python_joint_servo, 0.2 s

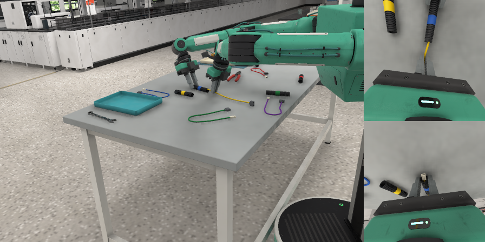R joints 81 47 -85 67 110 -97 68, 647 -352 16, -32 34 -89, -73 -68 0, 20. L joints 92 -8 -100 80 -100 64 45, 552 -247 24, 22 -26 -94, -73 -68 2, 4. Torso joints 594. Base. Camera 594 1148 466, 8 -92 -39, -100 -6 -6
right.servo_j([1.412, 0.819, -1.478, 1.171, 1.920, -1.691, 1.181])
right.gripper.move(0.020)
left.servo_j([1.610, -0.145, -1.752, 1.389, -1.739, 1.122, 0.781])
left.gripper.move(0.004)
torso.move(0.594)
base.move(0.000, 0.000, 0.000)

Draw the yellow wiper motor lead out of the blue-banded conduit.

right.servo_j([1.414, 0.809, -1.477, 1.135, 1.917, -1.702, 1.158])
right.gripper.move(0.000)
left.servo_j([1.606, -0.157, -1.750, 1.363, -1.734, 1.122, 0.767])
left.gripper.move(0.000)
